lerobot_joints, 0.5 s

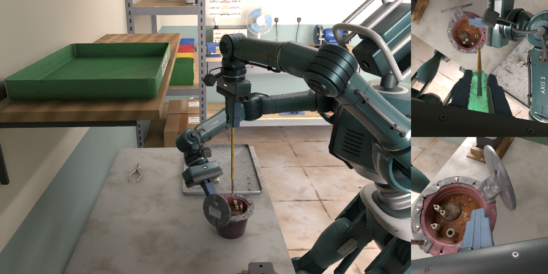R joints 81 15 -91 61 -50 74 -92, 495 39 100, -37 62 -69, 80 59 10, 0. L joints 132 4 -111 73 -45 89 83, 443 -23 331, -1 0 -100, 39 -92 0, 23. Torso joints 351. Base. Camera 568 956 703, -5 -92 -39, -100 5 -1
{"right_j1.pos": 81.3, "right_j2.pos": 15.1, "right_j3.pos": -90.7, "right_j4.pos": 60.7, "right_j5.pos": -49.7, "right_j6.pos": 74.3, "right_j7.pos": -92.0, "right_grip.pos": 0, "left_j1.pos": 132.1, "left_j2.pos": 3.7, "left_j3.pos": -111.2, "left_j4.pos": 72.6, "left_j5.pos": -44.5, "left_j6.pos": 89.2, "left_j7.pos": 82.9, "left_grip.pos": 21, "t1.pos": 351.3, "forward.pos": 0.0, "left.pos": 0.0, "turn_left.pos": 0.0}

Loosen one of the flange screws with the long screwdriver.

{"right_j1.pos": 81.1, "right_j2.pos": 14.8, "right_j3.pos": -91.0, "right_j4.pos": 60.0, "right_j5.pos": -49.9, "right_j6.pos": 74.5, "right_j7.pos": -92.0, "right_grip.pos": 0, "left_j1.pos": 135.9, "left_j2.pos": 1.7, "left_j3.pos": -118.8, "left_j4.pos": 73.2, "left_j5.pos": -37.6, "left_j6.pos": 85.1, "left_j7.pos": 115.5, "left_grip.pos": 0, "t1.pos": 350.3, "forward.pos": 0.0, "left.pos": 0.0, "turn_left.pos": 0.0}
